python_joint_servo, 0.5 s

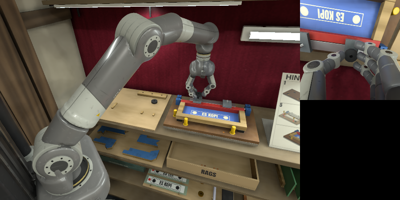R joints 6 41 25 68 -43 88 -142, 715 98 112, 1 0 -100, -70 71 -1, 29, tips 0 -24 176, 30 19 177, 0 28 179, -30 20 177. Torso joints 628. Camera 116 -448 582, 42 73 -54, 85 -52 -5
arm.servo_j([0.103, 0.718, 0.438, 1.195, -0.748, 1.529, -2.473])
arm.gripper.move(0.029)
arm.move_thumb(0.000, -0.024, 0.176)
arm.move_index(0.030, 0.019, 0.177)
arm.move_middle(0.000, 0.028, 0.179)
arm.move_ring(-0.030, 0.020, 0.177)
torso.move(0.628)

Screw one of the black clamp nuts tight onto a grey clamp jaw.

arm.servo_j([0.103, 0.726, 0.437, 1.206, -0.744, 1.508, -2.461])
arm.gripper.move(0.014)
arm.move_thumb(0.000, -0.021, 0.175)
arm.move_index(0.030, 0.020, 0.177)
arm.move_middle(0.000, 0.020, 0.177)
arm.move_ring(-0.030, 0.021, 0.178)
